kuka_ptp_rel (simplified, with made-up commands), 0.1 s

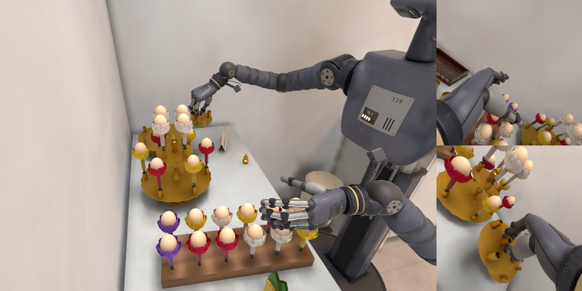R joints -14 65 28 104 66 -59 -17, 493 -535 234, 22 -21 -95, 95 26 16, 11, tips 15 32 124, 25 57 125, 5 59 125, -11 43 56, -22 42 51. L joints 8 17 -16 129 10 -45 91, 547 88 326, 54 -83 -16, -84 -53 -10, 96, tips 15 12 123, 21 -106 124, 4 -106 125, -13 -107 122, -28 -104 102. Torso joints 717. Base. Camera 840 390 691, -37 -76 -53, -91 42 3

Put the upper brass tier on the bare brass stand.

R: PTP_REL {A1 5.23, A2 3.06, A3 -6.13, A4 -3.26, A5 -1.61, A6 0.96, A7 4.77}
R: GRIP(0.0)
